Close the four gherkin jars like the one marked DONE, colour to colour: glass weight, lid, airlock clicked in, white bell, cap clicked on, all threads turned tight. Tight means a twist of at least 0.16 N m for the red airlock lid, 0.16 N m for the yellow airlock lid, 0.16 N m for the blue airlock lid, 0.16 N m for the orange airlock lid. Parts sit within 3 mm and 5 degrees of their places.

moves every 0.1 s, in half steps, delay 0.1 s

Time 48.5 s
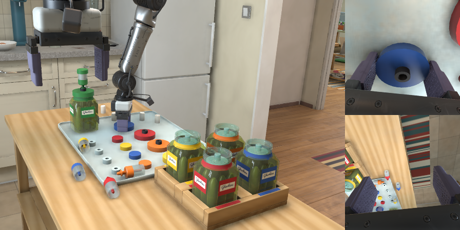C519 R461541398500600500413500450094e380500398 L457630590500600500501500400077e481506599

L527414470500472500500
L550412445500452500500
L565420424500428500500
L574432415500412500500
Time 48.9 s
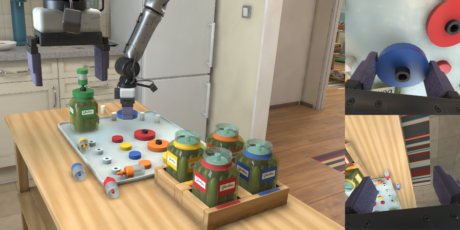C519 R462541398500600500413500450094e380500397 L466613580500600500533500405077e495493601

L575442411499404501500
L579448407497402500500
L582454407499404499500
L582460407500406500500
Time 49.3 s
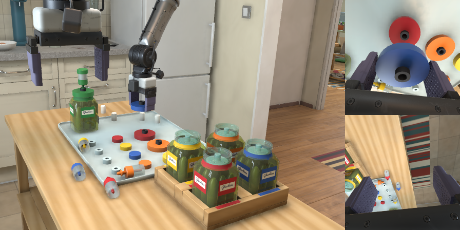C519 R462541398500600500413500450094e380500397 L480602564500600500581500442077e504486598

L581462405500408500500
L582464404500410500500e514506486
L582468404500410500500
L582472404499410499500
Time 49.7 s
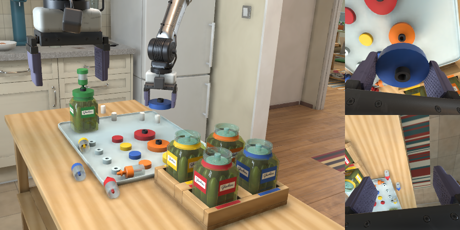C519 R462541398500600500413500450094e380501397 L500594542500600500599500513077e508487595

L584472403499412499500
L584474403500412500500
L585476404500410500500
L584480403500410500500
